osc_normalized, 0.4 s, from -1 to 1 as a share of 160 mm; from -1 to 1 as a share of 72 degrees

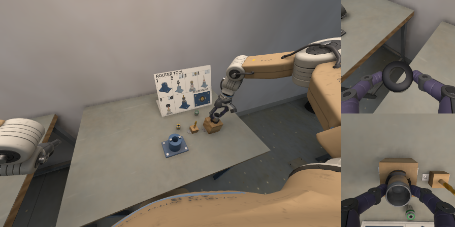R 429 -420 126, 0 0 -100, 1 100 0, 31, tips 0 -24 145, 0 24 146. L 422 400 201, 54 46 -71, 64 -77 0, 42, tips 0 29 145, 0 -30 146. Base. Head -17 48. Camera 93 -25 644, 64 -20 -75, -30 -95 0

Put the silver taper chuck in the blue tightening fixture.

[-0.009, 0.057, 0.522, 0.002, -0.001, -0.105, 0.74, 0.000, 0.000, 0.000, 0.000, 0.000, 0.000, 0.000, -0.002, 0.001, 0.000, 0.000, 0.000, 0.56, 0.000, 0.000, 0.000, 0.000, 0.000, 0.000, 0.000, 0.000, 0.000, 0.000, 0.000]
